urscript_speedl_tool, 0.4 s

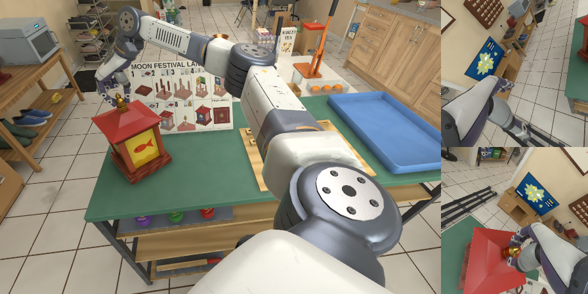R -308 349 568, 1 100 0, -97 1 -24, 21, tips 15 28 125, 24 64 126, 6 64 126, -10 40 66, -22 39 59. L -472 346 193, 0 100 0, 81 0 -58, 96, tips 15 12 123, 21 -106 124, 4 -106 125, -13 -107 122, -28 -104 102. Base. Head -54 44. Camera 620, 0 69 72, 100 0 0

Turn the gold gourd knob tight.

speedl(in_tool([0.000, -0.001, 0.002, 0.00, 0.02, 1.69]), a=5) # right
rq_move(245) # right
set_thumb([0.004, 0.027, -0.009]) # right
set_index([-0.002, -0.013, -0.005]) # right
set_middle([0.000, -0.015, -0.005]) # right
set_ring([0.000, 0.000, -0.012]) # right
set_little([0.002, 0.000, -0.007]) # right
speedl(in_tool([0.000, 0.000, 0.000, 0.00, 0.00, 0.00]), a=5) # left
rq_move(0) # left
set_thumb([0.000, 0.000, 0.000]) # left
set_index([0.000, 0.000, 0.000]) # left
set_middle([0.000, 0.000, 0.000]) # left
set_ring([0.000, 0.000, 0.000]) # left
set_little([0.000, 0.000, 0.000]) # left
set_base([0.000, 0.000, 0.000])
set_head([0.00, 0.00])
